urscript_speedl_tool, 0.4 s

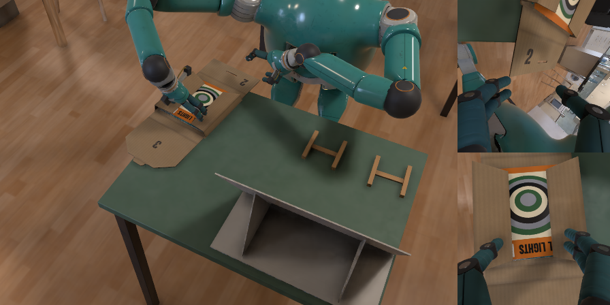R -131 1037 1021, 27 92 29, 80 -4 -60, 99, tips 0 -59 145, 12 57 147, -12 57 146. L 94 1012 1177, -54 64 54, -68 -72 18, 73, tips 0 45 146, 12 -45 147, -12 -45 147. Base. Camera 1075, 0 78 63, 100 0 0

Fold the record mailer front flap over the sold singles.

speedl(in_tool([0.000, 0.000, 0.000, 0.00, 0.00, 0.00]), a=5) # right
rq_move(54) # right
set_thumb([0.000, 0.000, 0.000]) # right
set_index([0.000, 0.000, 0.000]) # right
set_middle([0.000, 0.000, 0.000]) # right
speedl(in_tool([0.025, -0.057, 0.105, 0.00, 0.00, 0.00]), a=5) # left
rq_move(164) # left
set_thumb([0.000, -0.035, 0.000]) # left
set_index([0.000, 0.040, 0.000]) # left
set_middle([0.000, 0.040, 0.000]) # left
set_base([0.000, 0.000, 0.000])
